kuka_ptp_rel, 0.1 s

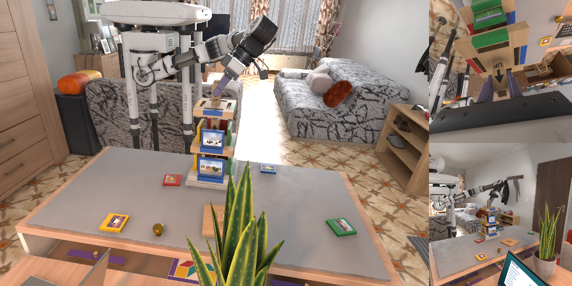R joints -92 112 86 64 38 114 -77, 569 387 337, 1 -56 -83, 100 1 1, 27. Torso joints 676. Base. Camera 1380 516 568, -88 -14 -46, -18 98 3

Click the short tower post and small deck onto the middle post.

PTP_REL {A1 -0.08, A2 0.15, A3 0.48, A4 0.15, A5 -0.25, A6 -0.29, A7 0.29}
GRIP(0.0)
